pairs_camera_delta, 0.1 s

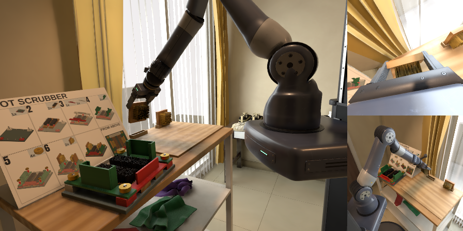R -162 -50 981, -50 60 62, 70 -14 70, 89. Base. Camera 314, -6 -98 -20

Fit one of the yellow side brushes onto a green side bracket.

position x=+9 y=-9 z=-30 rotation rx=+1.1 ry=+8.1 rz=+1.1 grip=-9 | base forward=+0 left=+0 turn_left=+0.0
